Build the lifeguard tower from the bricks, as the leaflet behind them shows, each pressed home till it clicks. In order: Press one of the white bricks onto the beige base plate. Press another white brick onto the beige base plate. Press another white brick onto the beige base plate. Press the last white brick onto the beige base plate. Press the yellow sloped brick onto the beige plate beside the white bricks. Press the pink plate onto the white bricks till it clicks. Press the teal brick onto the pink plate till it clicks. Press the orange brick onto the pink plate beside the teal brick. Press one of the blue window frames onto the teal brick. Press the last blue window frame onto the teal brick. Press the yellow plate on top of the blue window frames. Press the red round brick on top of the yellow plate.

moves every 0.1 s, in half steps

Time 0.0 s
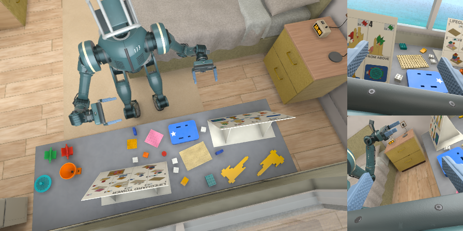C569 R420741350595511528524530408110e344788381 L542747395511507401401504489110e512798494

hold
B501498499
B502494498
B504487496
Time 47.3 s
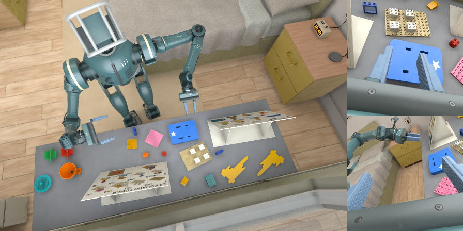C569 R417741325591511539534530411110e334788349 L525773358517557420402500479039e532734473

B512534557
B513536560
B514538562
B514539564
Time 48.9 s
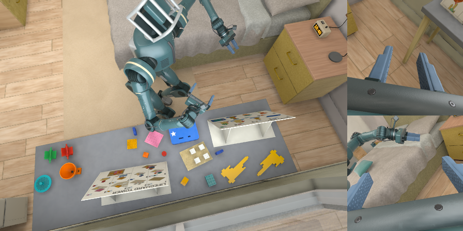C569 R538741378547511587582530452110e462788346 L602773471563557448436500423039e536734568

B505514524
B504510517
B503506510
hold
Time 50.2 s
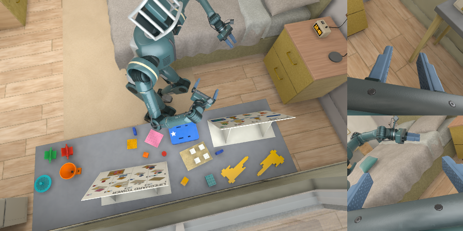C569 R543741387539511591586530459110e470788347 L598773485568557454444500417039e524734575

B471471534
B468468539
B466465542
B465464542
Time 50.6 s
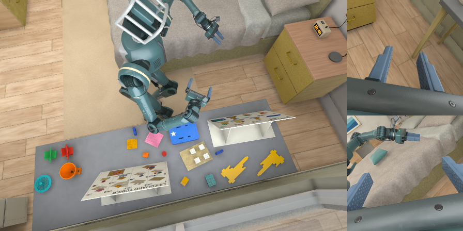C569 R533741389528511595590530469110e465788342 L577773493573557462454500411039e492734574

B466465541
B468468539
B472471535
B477476528
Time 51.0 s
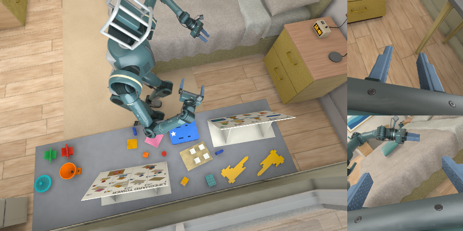C569 R522741390517511598593530480110e460788335 L553773498577557471464500407039e460734569

B482482521
B489489514
hold
hold
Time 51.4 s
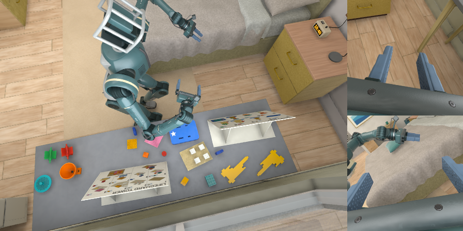C569 R518741389513511599594530485110e459788332 L544773499578557474469500405039e448734566

hold
hold
hold
hold
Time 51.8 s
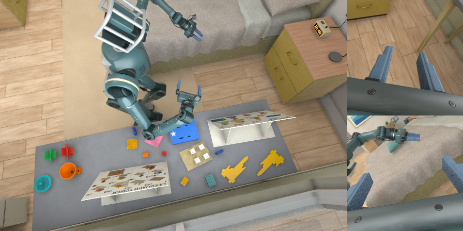C569 R518741390513511599594530484110e459788332 L545773499578557474468500405039e448734566

R491488494496504500460
R480474487493510500460
R466456479486518500460
R456442471481524500460
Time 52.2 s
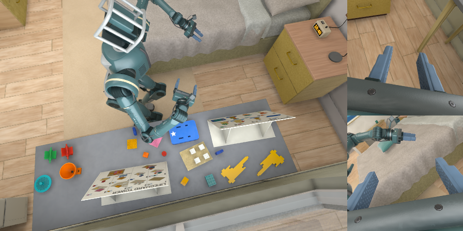C569 R513734386522519596592528473087e457785327 L545773499578557474468500405039e448734566

R447432465479528501462
R446430463479528504500
R451434467478528507500
R457440473479530508500
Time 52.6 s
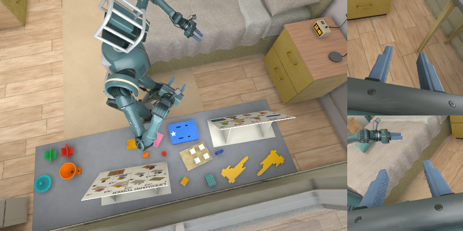C569 R502719379541535584582525449053e453769312 L545773499578557474468500405039e448734566

R469448482481532507500
R481456488484532508500e492414465
R491466496485530507500e497418476
R499474503486530509500
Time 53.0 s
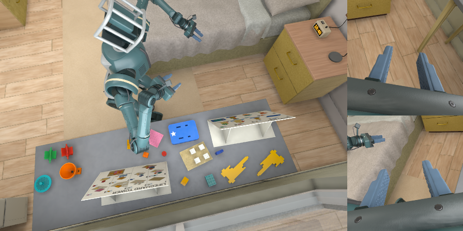C569 R498711377556546569569522431053e451750304 L545773499578557474469500405039e448734566

R508482509488530507500
R516488514490530506500
R523492521493532507500
R529498524493536507500
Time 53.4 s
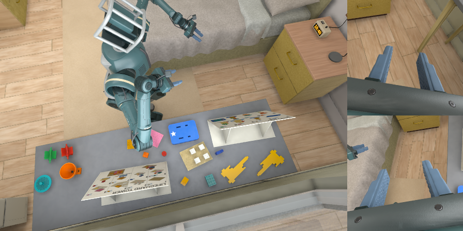C569 R502708380568555548546519413053e457736304 L545773499578557474469500405039e448734566

R534504524493536507500
R536510515493536507500
R535516504494536509500e536460527
R533520493494534509500e513462513
